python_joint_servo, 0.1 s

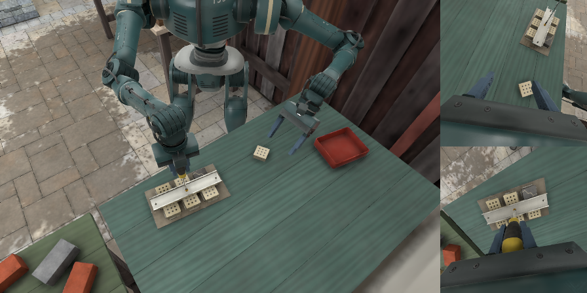R joints 73 0 -56 55 56 -106 19, 566 -15 165, 0 0 -100, -44 90 1, 28. L joints -1 66 -3 122 -101 61 -17, 425 283 135, 44 -45 -77, -72 -70 0, 80. Torso joints 425. Base. Camera 964 131 837, -59 -5 -81, -8 100 0
right.servo_j([1.280, -0.004, -0.983, 0.959, 0.982, -1.845, 0.335])
right.gripper.move(0.028)
left.servo_j([-0.014, 1.158, -0.050, 2.129, -1.770, 1.073, -0.296])
left.gripper.move(0.080)
torso.move(0.425)
base.move(0.000, 0.000, 0.000)

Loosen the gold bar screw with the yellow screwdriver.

right.servo_j([1.319, 0.003, -1.065, 0.928, 1.061, -1.801, -0.180])
right.gripper.move(0.000)
left.servo_j([-0.009, 1.158, -0.052, 2.128, -1.769, 1.075, -0.295])
